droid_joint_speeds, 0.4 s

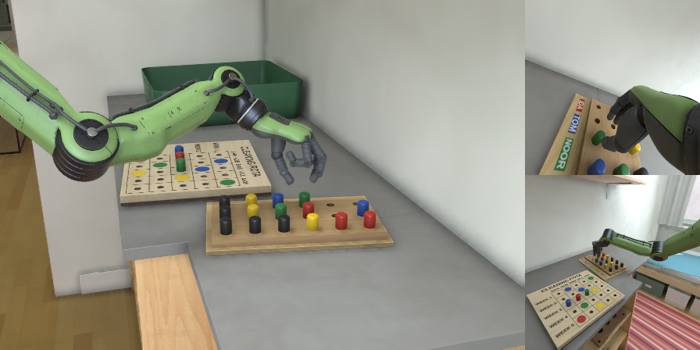R joints 21 43 82 -76 57, 541 -571 889, 10 -20 -98, 45 -87 22, 31, tips 15 24 125, 23 70 125, 6 70 126, -10 40 66. Torso joints 680. Base. Camera -363 -1194 1299, 73 58 -35, 62 -79 -1

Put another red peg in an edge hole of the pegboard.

[0.48, 0.10, -1.02, 0.53, -0.20, 0.67, 0.000, 0.000, 0.000, 0.000, 0.000, 0.000, 0.000, 0.000, 0.000, 0.000, 0.000, 0.000, 0.000, 0.000, 0.000, 0.000]
